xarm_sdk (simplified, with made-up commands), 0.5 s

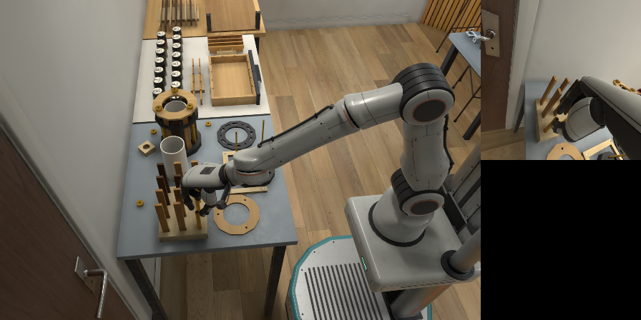R 672 -87 979, 14 8 -99, 81 -58 7, 7, tips 21 46 176, 22 87 178, 9 62 105, -14 57 94, -30 56 85. Base. Camera 606 531 1950, -7 -63 -77, -99 11 0
arm.set_servo_cartesian([671.8, -87.2, 978.7, 176.0, -8.2, 54.8])
arm.set_gripper_position(44)
arm.move_thumb(21.0, 46.0, 176.4)
arm.move_index(22.1, 86.7, 178.0)
arm.move_middle(9.1, 61.9, 105.4)
arm.move_ring(-14.2, 57.1, 93.9)
arm.move_little(-30.4, 55.5, 84.7)
base.move(0.0, 0.0, 0.0)

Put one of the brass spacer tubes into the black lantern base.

arm.set_servo_cartesian([672.5, -89.2, 953.2, 175.9, -7.7, 54.3])
arm.set_gripper_position(43)
arm.move_thumb(21.1, 45.8, 176.4)
arm.move_index(21.4, 86.9, 178.0)
arm.move_middle(9.0, 61.8, 105.3)
arm.move_ring(-13.9, 57.5, 93.9)
arm.move_little(-29.9, 55.0, 85.0)
base.move(0.0, 0.3, 0.0)
